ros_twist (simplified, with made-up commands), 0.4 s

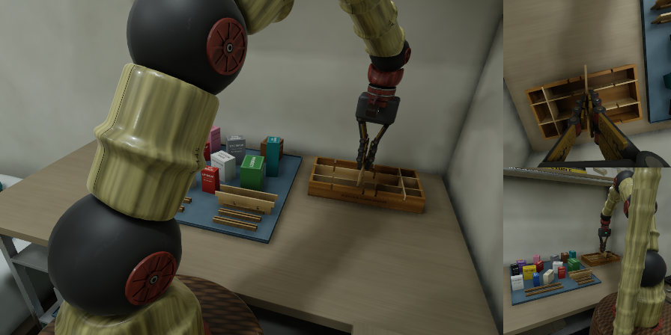R 587 -399 107, -1 2 -100, 37 93 1, 3. Base. Camera -209 -159 515, 87 7 -49, 9 -100 1

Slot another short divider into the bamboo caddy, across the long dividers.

twist: {linear: {x: 0.039, y: -0.087, z: -0.002}, angular: {x: -0.02, y: -0.01, z: 0.37}}
gripper: {position: 0.000}
cmd_vel: {linear: {x: 0.000, y: 0.000}, angular: {z: 0.000}}
